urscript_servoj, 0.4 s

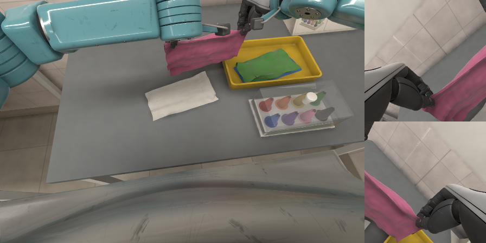R joints 80 62 -79 121 41 -64 61, 529 -242 205, 19 2 -98, 98 10 19, 0, tips 16 39 125, 21 50 125, 4 47 125. L joints 85 5 -86 99 31 -101 93, 509 -38 205, 20 2 -98, -97 -11 -20, 0, tips 15 -38 126, 20 -52 126, 4 -49 125. Torso joints 334. Base. Head -9 66. Camera 118 -6 546, 40 -6 -91, -15 -99 0
servoj([1.3954, 1.0841, -1.3730, 2.1094, 0.7173, -1.1097, 1.0706]) # right
rq_move(255) # right
set_thumb([0.016, 0.039, 0.125]) # right
set_index([0.021, 0.050, 0.125]) # right
set_middle([0.004, 0.047, 0.125]) # right
servoj([1.4901, 0.0859, -1.5071, 1.7320, 0.5462, -1.7551, 1.6304]) # left
rq_move(255) # left
set_thumb([0.015, -0.038, 0.126]) # left
set_index([0.020, -0.052, 0.126]) # left
set_middle([0.004, -0.049, 0.125]) # left
set_torso([0.334])
set_base([0.000, 0.000, 0.0000])
set_head([-0.1495, 1.1493])

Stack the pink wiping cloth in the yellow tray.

servoj([1.3960, 1.0869, -1.3722, 2.1071, 0.7204, -1.1066, 1.0662]) # right
set_thumb([0.020, 0.071, 0.109]) # right
set_index([0.019, 0.029, 0.115]) # right
set_middle([0.005, 0.037, 0.119]) # right
servoj([1.4904, 0.0843, -1.5075, 1.7308, 0.5464, -1.7558, 1.6292]) # left
set_thumb([0.019, -0.075, 0.108]) # left
set_index([0.019, -0.031, 0.115]) # left
set_middle([0.005, -0.037, 0.119]) # left
set_base([0.000, -0.071, 0.0000])
set_head([-0.1507, 1.1489])
